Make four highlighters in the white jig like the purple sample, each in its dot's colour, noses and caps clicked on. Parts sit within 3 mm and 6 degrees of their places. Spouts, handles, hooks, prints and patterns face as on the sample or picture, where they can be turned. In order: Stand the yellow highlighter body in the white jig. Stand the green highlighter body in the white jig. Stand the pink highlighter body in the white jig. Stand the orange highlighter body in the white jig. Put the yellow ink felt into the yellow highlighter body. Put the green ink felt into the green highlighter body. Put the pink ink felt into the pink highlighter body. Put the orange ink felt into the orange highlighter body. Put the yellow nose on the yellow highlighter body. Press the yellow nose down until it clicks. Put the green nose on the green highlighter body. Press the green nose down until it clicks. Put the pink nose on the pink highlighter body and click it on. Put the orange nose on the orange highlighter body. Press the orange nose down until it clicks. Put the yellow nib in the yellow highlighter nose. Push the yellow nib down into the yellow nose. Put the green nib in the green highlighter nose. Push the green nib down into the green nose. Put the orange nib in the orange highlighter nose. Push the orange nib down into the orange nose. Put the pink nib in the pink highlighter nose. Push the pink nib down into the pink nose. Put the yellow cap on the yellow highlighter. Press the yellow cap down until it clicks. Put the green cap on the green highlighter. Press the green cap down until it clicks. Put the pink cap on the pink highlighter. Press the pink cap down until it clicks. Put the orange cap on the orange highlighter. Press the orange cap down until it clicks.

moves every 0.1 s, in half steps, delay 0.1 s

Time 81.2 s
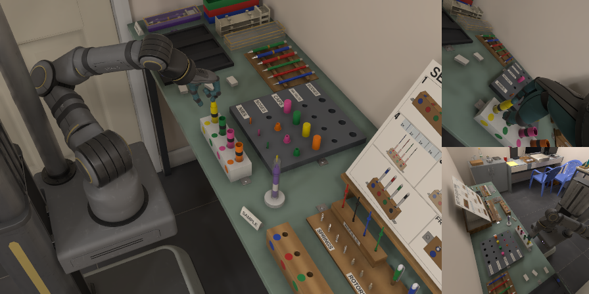C545 R487685479503600501592497540011t513522605i513555604m505537562e394670482

Ri500504502
R501522498
R501512498i500505502e495488493
R504498497e498474490
R516478490i500505503e506446485
R536460483i500504502e523420482
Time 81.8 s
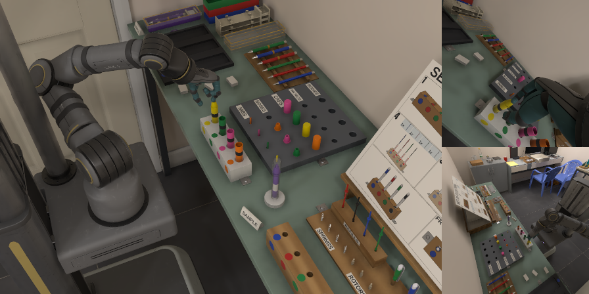C545 R487685478501600500592499540013t513522605i513557606m505537562e394668481

R570470469i501500500e551404488
R599496457i500497499e581410499
R616524450i500497498e602418503
R619536449e609428498
